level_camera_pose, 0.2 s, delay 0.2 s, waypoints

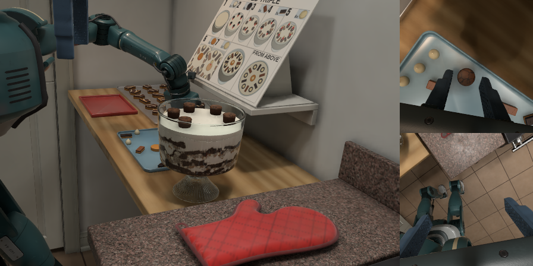R -171 92 582, 0 100 1, 10 1 -99, 110. L -8 433 1239, 25 93 28, 75 0 -66, 41. Camera 487, 2 35 94, 100 -7 0
R457523396500600501510501401110 L498608560525593528575500434041

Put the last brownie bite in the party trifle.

R457523396500600500509500400110 L499615561525593528575500434041
